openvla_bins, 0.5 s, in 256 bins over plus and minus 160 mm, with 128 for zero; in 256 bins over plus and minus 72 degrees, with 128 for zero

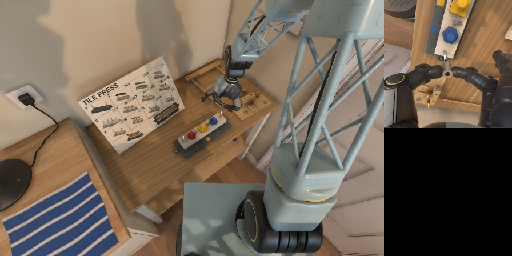R 146 -106 888, -5 50 87, -78 -56 28, 12, tips 0 -20 158, 30 94 176, 0 15 159, -30 97 176. Base. Head 1 59. Camera 1647, 0 -52 -85

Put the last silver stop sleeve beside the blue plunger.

127 136 132 129 129 128 0 128 128 128 128 128 128 128 128 128 128 128 128 128 128 128 128 128
